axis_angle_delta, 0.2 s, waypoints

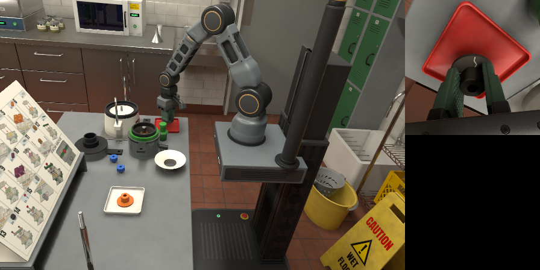R 385 -200 877, 0 1 -100, 64 77 1, 26. Base. Camera 356 991 1555, -10 -84 -54, -99 6 9

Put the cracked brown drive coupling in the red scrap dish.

position: 0.6 -0.1 -2.0; rotation: -0.60 -0.77 0.22 0.1; gripper: 0.0
base: 0.0 0.0 0.0
